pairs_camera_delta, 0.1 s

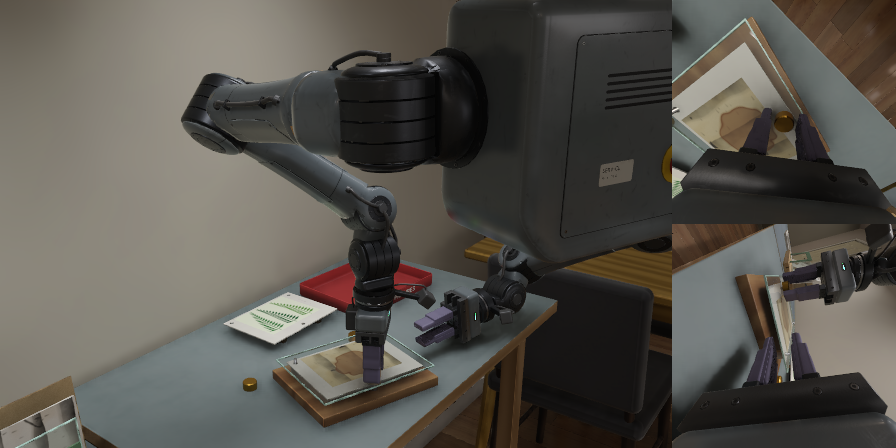R 168 207 1341, -84 31 -44, -13 -91 -38, 23. L 65 250 1213, 1 95 32, -18 32 -93, 36. Base. Camera 682, -1 -95 -32

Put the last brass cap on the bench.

R: position x=+0 y=+0 z=+0 | L: position x=+0 y=+0 z=+1 rotation rx=+0.4 ry=+26.1 rz=+8.8 | base forward=+0 left=+0 turn_left=+0.0
